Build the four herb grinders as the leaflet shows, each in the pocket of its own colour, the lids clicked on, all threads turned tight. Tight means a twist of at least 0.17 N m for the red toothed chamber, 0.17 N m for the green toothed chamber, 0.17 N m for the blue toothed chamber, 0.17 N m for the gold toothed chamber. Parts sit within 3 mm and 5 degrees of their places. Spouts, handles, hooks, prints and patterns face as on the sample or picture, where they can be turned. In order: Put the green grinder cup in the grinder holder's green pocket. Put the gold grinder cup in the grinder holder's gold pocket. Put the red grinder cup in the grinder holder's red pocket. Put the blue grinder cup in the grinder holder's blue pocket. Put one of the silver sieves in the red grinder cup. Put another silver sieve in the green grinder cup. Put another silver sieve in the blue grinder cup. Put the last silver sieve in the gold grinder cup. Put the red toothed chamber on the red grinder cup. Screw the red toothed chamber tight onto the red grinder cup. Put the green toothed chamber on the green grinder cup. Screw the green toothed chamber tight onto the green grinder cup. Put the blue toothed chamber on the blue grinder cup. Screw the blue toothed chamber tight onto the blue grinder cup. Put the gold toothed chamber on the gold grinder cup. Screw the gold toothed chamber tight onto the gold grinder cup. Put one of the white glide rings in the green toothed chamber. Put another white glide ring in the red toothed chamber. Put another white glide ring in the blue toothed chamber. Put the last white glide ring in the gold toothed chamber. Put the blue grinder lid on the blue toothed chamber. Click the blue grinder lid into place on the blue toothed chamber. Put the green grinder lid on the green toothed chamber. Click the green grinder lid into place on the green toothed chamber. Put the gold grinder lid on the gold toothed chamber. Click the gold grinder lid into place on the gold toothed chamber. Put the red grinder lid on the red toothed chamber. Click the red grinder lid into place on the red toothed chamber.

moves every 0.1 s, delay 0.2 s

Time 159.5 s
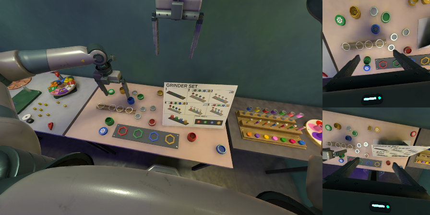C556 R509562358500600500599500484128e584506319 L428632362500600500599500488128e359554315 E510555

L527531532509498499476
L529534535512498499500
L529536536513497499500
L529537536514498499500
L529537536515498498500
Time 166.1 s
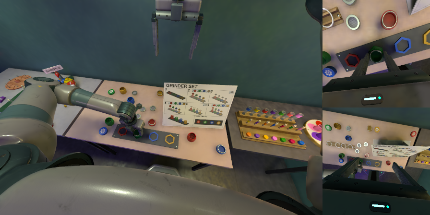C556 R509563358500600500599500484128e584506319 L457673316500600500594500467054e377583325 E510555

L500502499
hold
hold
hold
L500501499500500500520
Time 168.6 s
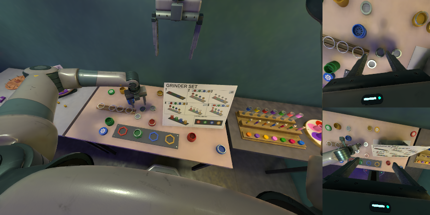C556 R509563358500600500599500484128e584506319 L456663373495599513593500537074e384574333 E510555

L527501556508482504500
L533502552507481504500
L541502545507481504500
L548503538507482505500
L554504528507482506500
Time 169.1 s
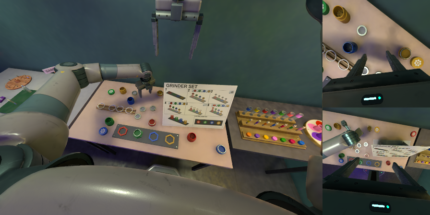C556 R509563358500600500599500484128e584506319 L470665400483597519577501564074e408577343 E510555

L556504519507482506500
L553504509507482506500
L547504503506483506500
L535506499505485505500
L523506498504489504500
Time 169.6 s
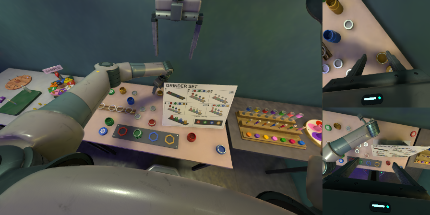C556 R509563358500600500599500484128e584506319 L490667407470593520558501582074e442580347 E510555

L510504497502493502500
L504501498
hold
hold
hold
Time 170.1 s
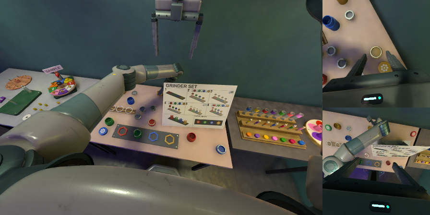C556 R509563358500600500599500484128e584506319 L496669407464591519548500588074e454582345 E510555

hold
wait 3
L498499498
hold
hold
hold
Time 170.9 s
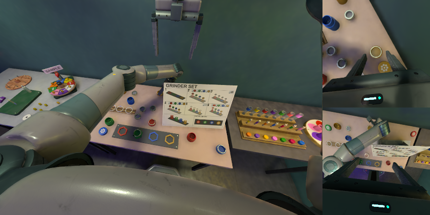C556 R509563358500600500599500484128e584506319 L496669407464591520548500588074e453582346 E510555

L498504500496500494500
L495508501493500487500
L493513502490500482500
L492515502489500480500
L493515502489500480500
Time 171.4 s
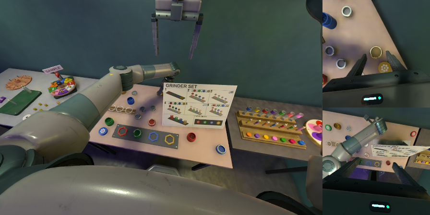C556 R509563358500600500599500484128e583506319 L494671408476596513548500587074e447583346 E510555

L494512503490500481500
L497509501494500487500
L498506499
hold
L500500498500500500500
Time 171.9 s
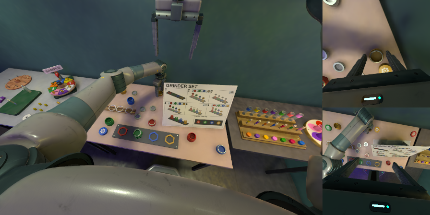C556 R509563358500600500599500484128e584506319 L492677409500600500548500587074e440588345 E510555

hold
L500499499500500500475
hold
hold
hold
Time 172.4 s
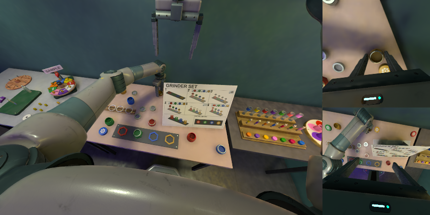C556 R509563358500600500599500484128e584506319 L492677409500600500548500587055e440588345 E510555

L500497498
L500489498
L498479497500499500490
L489475493500497500500
L478477486500496500500
L465483477500496500500
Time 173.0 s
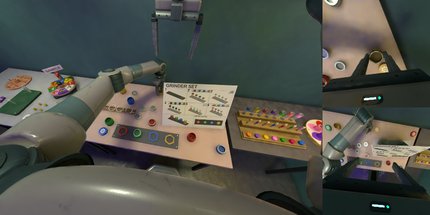C556 R509563358500600500599500484128e584506319 L491672408499600501547500588055e436585345 E510555

L457487469499496500500
L454490461499496500500
L456490455499496500500
L462491449499496500500
L470491444499496500500
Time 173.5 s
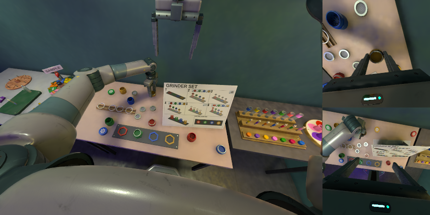C556 R509563358500600500599500484128e584506319 L474667395500600501542499591055e409584341 E510555

L481492439499496500500
L491493437499496500500
L502494436499496500500
L511495436498496500500
L519496438499496500500
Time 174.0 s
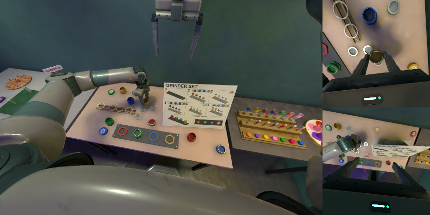C556 R509563358500600500599500484128e584506319 L466663369500600502536499593055e390584333 E510555

L525497440499496500500
L531499442499496500500
L534500444499496500500
L537501447499496500500
L540502448499496500500
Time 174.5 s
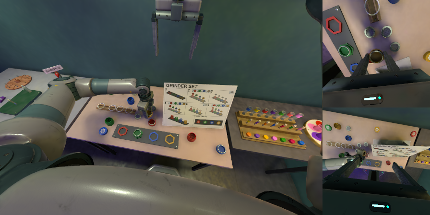C556 R509563358500600500599500484128e584506319 L477663343500600501530499595055e393590333 E510555

L542504450500496500500
L543507451500496500500
L543510453500496500500
L543512456499496500500
L540512460500496500500
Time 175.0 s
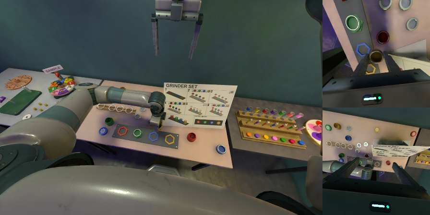C556 R509563358500600500599500484128e584506319 L496665321500600500524500597055e413601335 E510555

L535511466500496499500
L526510476500497499500
L517510484500498500500
L508506492500499500500
hold
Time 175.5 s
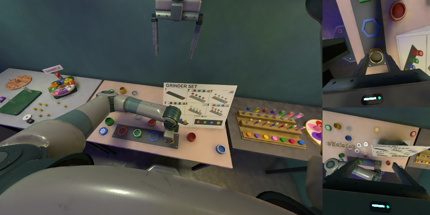C556 R509563358500600500599500484128e583506319 L510671307500600500518500598055e430611333 E510555

hold
hold
hold
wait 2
L500503499
L499506500
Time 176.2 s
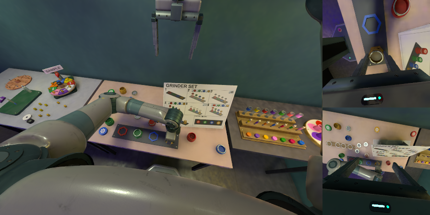C556 R509563358500600500599500484128e584506319 L511672307500600500518500598055e430612332 E510555

L499508500
L499508500
L500507499
L500505499
L500502499
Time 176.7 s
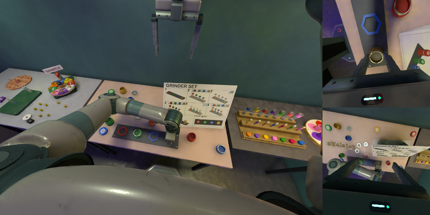C556 R509563358500600500599500484128e584506319 L510675307500600500518500598055e430613331 E510555

hold
hold
R507506494500503500500 L500501499500500500519
R515515490500506500460
R525526483500510500460
R533534479500513500467 L501498499500501500500
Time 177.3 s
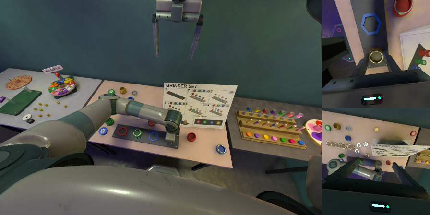C556 R511565357500600500598500481107e587507319 L510676307500600500518500598074e430613331 E510555

R538540475500516500500 L501489499500510500500
R540542473500516500500 L499480500500521500500
R540544472501516500500 L494474503501537502500
R539544472502516499500e541518484 L487474508503548505500
R539544472503516498500e537516483 L476480518506555507500
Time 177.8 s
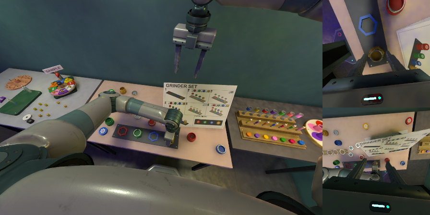C556 R527583347500600501591500459074e606515314 L510671308499600501540500592074e430608335 E510555

R539544472504516497500e534516483 L466487527508557508500
R539545472505516496500e531519484 L457493534510558507500
R538545473505516496500e529520485 L454496537512558506500e458453513
R537545472505516495500 L453500539513558503500e444455505
R537545471504516495500 L455503538514558501500e434457497
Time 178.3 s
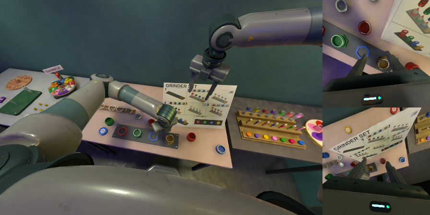C556 R545604335505600507578500437074e621523306 L495665320496598517596499527074e421587344 E510555

R537546471504516495500 L461505533513558499500
R536546470504516495500 L469505527513556497500
R536547469504516494500 L479505518510548496500e433483474
R535547469504516494500 L487505511507537496500e444497472
R534547468503516494500 L493504505504522497500
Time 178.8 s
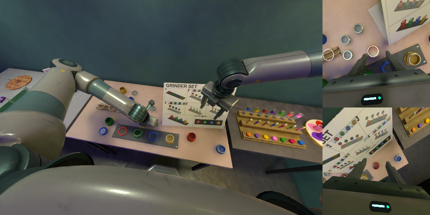C556 R564627321516598512558500418074e632535301 L478668335523593530579500439074e391572338 E510555

R533547467503516494500
R533547466503516494500
R531548465503516494500e509540490 L501499499
R529548463502516493500
R525547462502515493500
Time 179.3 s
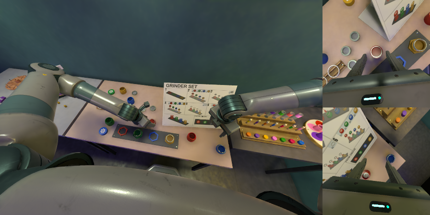C556 R577647309527596511538500407074e638552296 L477669336529591529571500429074e382572333 E510555

R520543463502515493500
R516537467502515494500
R510529475501513495500
R506521484500510496500
R502511491500506497500
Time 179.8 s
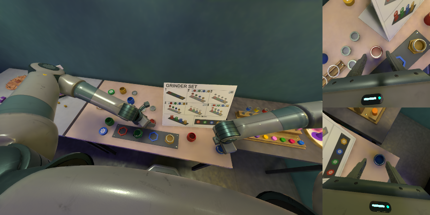C556 R586666294538592506515500401074e639570293 L477669336528591529571500429074e382572333 E510555

hold
hold
hold
hold
hold
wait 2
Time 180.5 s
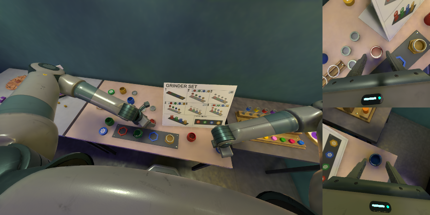C556 R587669292541591504510500400074e637574293 L477669336528591529571500429074e382572333 E510555

hold
L500500500
hold
R500499499
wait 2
L502504500495500505500
L503509502490500511500
L505514504486500515500
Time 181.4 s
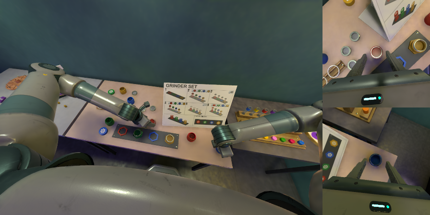C556 R587668292541591504510500400074e638574293 L477669336527592527571500429074e384572334 E510555

L506515504484500516500
L505515503484500516500
L504512502485500515500
L502508501490500511500
L501505499
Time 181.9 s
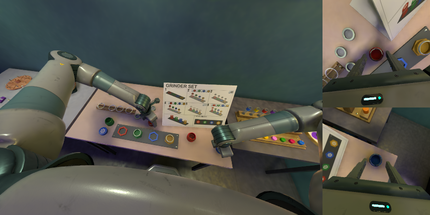C556 R587669292541591504510500400074e637574293 L479676338505600505571500429074e404565345 E510555

hold
L499501499
hold
L500500499500500500475
hold
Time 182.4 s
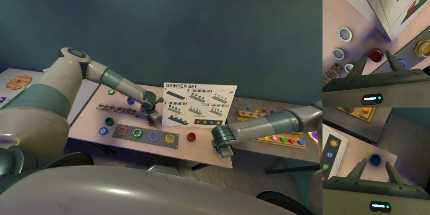C556 R587669292541591504510500400074e637574293 L480678338500600500571500429074e408565346 E510555

L500499499
hold
L499494499500498500500
L499485499500494500492
L494477498500489500500
L485472495500483500500e480482496
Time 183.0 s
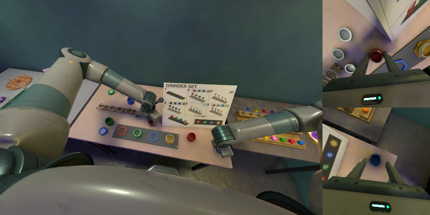C556 R587669292541591504510500400074e637574293 L480677338500600500572500430055e408564346 E510555

Re500497502 L473471490500480500500
L461472486500478500500
L453477483500478500500
L447485482500477500500
L445492481500477500500
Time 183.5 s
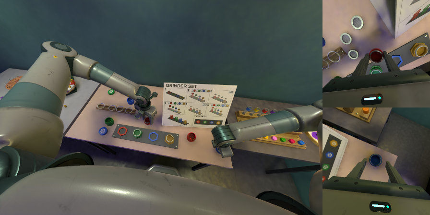C556 R587668292540591504510500400074e637573293 L469665334500600500588500452055e392557341 E510555

L444497481500477500500
L445502481500478500500
L446508481500478500500e452503459
L452514483499478501500e459507462
L460519486500478501500
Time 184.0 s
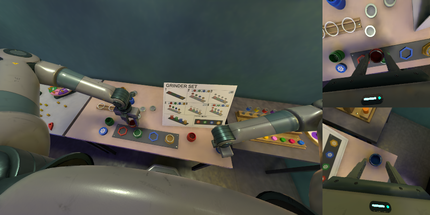C556 R587668292541591504510500400074e637573293 L445663326500600501599500486055e367558323 E510555

L471519490500480500500e477518471
L481516493500483500500e483516478
L490511496500489500500
hold
hold
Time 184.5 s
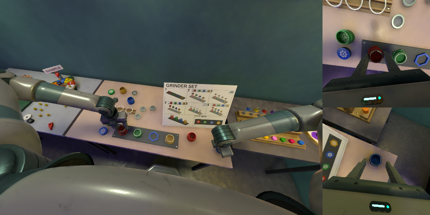C556 R587668292541591504510500400074e638573294 L430671321500600500598500518055e356564311 E510555

hold
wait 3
L500499499500499500500
hold
hold
hold
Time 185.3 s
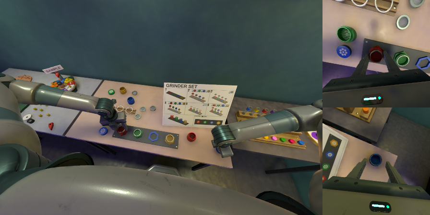C556 R587668292541591504510500400074e637573294 L430672321500600500598500520055e356564311 E510555

L500502499
L501505499
L501507499
L501507499
L500506499
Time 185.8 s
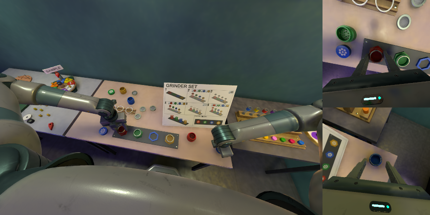C556 R587668292541591504510500400074e637573294 L430674321500600500598500520055e357565311 E510555

L500505499
hold
hold
hold
R502504499500500508500 L501500499500500500519
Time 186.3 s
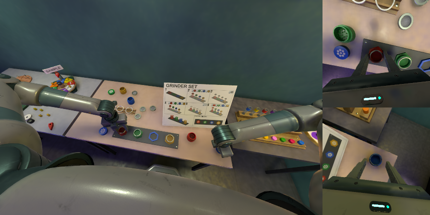C556 R587668292541591504510500400074e637573294 L430676321500600500598500520055e357567311 E510555

R504509499499500516500e534489457
R506514500498500521500e544491438
R507516501498500523500e540491435 L501497498
R507516501498500523500 L500488499
R506513502499500521500 L500479501
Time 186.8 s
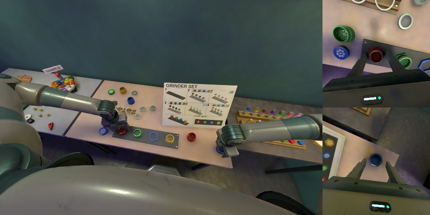C556 R589673292520598501510499400074e650570276 L430676321500600500598500520074e357567312 E510555

R503509501500500515500 L500473508
R501506501 L501474518500500500492
L502480533
L504486548e511486516
L505490557e516487521
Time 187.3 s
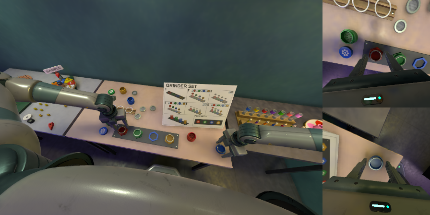C556 R590677293500600500510500400074e657567262 L431666328500600500598500520066e356561312 E510555

R500500499500500500474 L506491562e519489523
L506492563e522492524
L506493564e523493524
L505495564e525496524
L505496564e527499524
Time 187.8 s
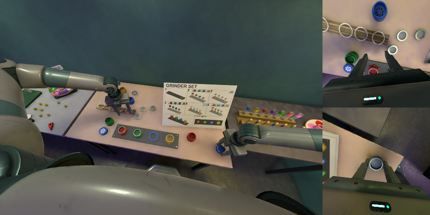C556 R590677293500600500510500400054e657567262 L433662355500600499598500520066e364557321 E510555

R499499499500500500492 L505498564e532502526
R499497499 L505500563e533504525
R499489499500502500500 L505502564e536507525
R497479499500503500500 L505504563e538510524
R486473502500505500500 L505505561e542514524
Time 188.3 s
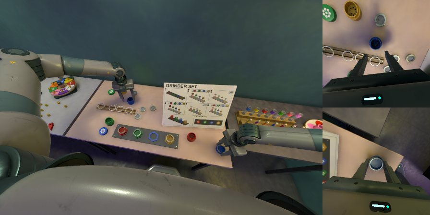C556 R590676292500600500509500400054e657567262 L435662387500600499598500520066e378557332 E510555

R473472504500506500500 L505507557e545516523
R457475508500506500500 L503515546
R447477509500506500500 L501524533
R440479510500506500500e466509562 L500526519
R438479511500507500500e459508565 L499522509
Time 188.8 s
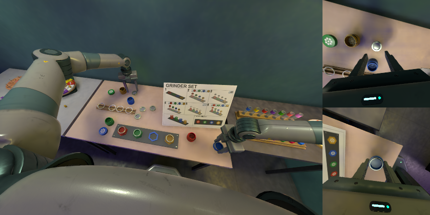C556 R574665295500600500500500400054e652566272 L436669408500600499598500520066e395565341 E510555

R437483511500507500500e453511564 L499512503
R436488511500507500500e448513561 L499505499
R436494511500507500500e444515557
R436497511501507501500e440515551
R436499511501507501500 L500499499
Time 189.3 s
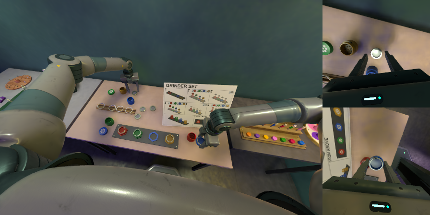C556 R546659301501600499489500401054e631572301 L437673410500600500598500520066e399569342 E510555

R436500511500507501500
R436502511500507500500
R436503511500506500500e437515530
R436505511501506501500e437514525
R437506512501507501500e439513520
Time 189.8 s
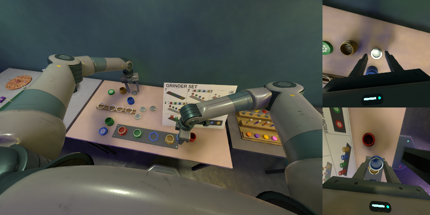C556 R520660305501600499479499402054e602579318 L437674410500600500598500520066e399569342 E510555

R438508511501507501500
R440510510501507501500
R447516509501507501500
R457521508501507501500
R471521505500505501500
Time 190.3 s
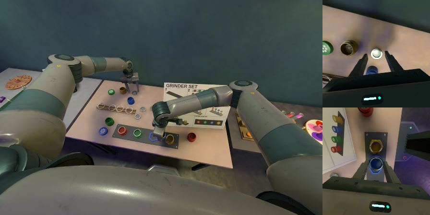C556 R493664310501600500469500405054e575586324 L437673410500600500598500520066e400569342 E510555

R483517503500504501500
R492510501
R498504500501501500500
hold
hold
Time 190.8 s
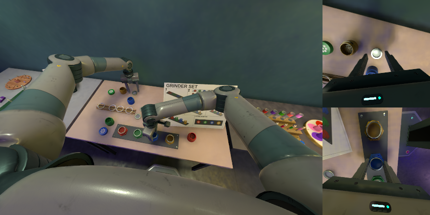C556 R484671312500600500463500407054e567592323 L437673410500600500598500520066e400569342 E510555

hold
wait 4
R502499498 L501498498
hold
hold
hold
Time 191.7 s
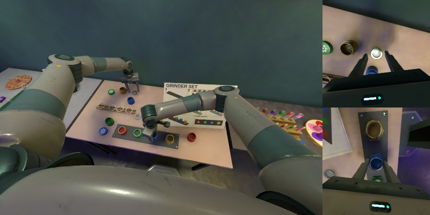C556 R484671312500600500463500407054e567592323 L437673410500600500598500520066e400569342 E510555

R501502499 L501498499
R502505499
R502508499
R501508499
R501507500
R501506499
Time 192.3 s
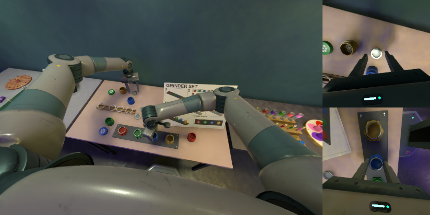C556 R485674312500600500463500407054e567593323 L437673410500600500598500520066e400569342 E510555

hold
L501498498
hold
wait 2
R501500498500500500520 L502505499
L502510499
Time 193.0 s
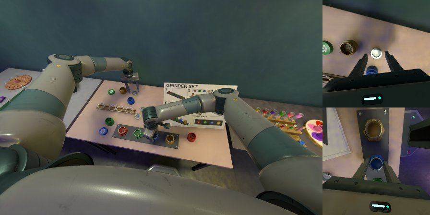C556 R485676312500600500463500407054e568594322 L437673410500600500598500520066e400569342 E510555

L502512499
R501497499 L501510499
R500488499
R502477500
R510469501
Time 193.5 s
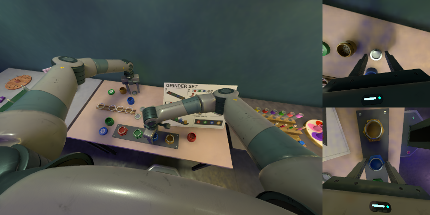C556 R485675312500600500463500407074e567594322 L437678410500600500598500520066e402572342 E510555

R523466502 L501499498500500500476
R538466502
R550467503e550471500
R557469502 L501498499
R560470501
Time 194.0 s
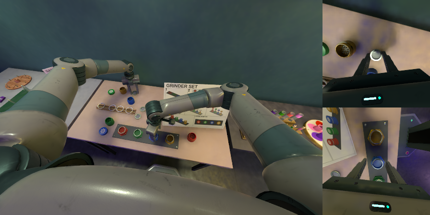C556 R494662313500600500463500407074e580584324 L438678410500600500598500520046e402572342 E510555

R560471499 L500498499501500500494
R560471498 L500496498
R560471496 L500487498
R561472495 L501475496
R562473494e561472466 L500462488
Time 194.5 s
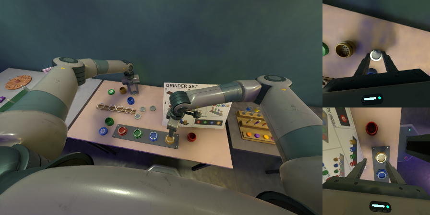C556 R520648314499600500463500407074e607572318 L437678410500600500598500520046e400571342 E510555

R561474492e558472462 L498457476
R561474491e556472457 L497463461
R560475489 L495476448
R561475488 L495487438e462484480
R561476486 L494492433
